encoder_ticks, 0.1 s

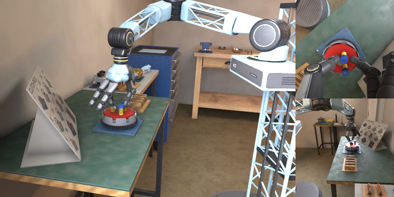R joints 45 77 76 108 99 -73 -158, 696 42 966, 0 0 -100, 80 61 0, 29, tips 0 -28 176, 30 125 157, 0 25 178, -30 124 157. Torso joints 629. Base. Camera 664 1191 1353, -7 -95 -30, -100 6 3
2563,2921,2912,3274,3169,1220,255,29,0,-28,176,30,125,157,0,25,178,-30,124,157,629,0,0,2048

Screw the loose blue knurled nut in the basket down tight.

2561,2918,2908,3274,3172,1224,370,20,0,-23,175,30,125,157,0,21,178,-30,124,157,629,0,0,2048
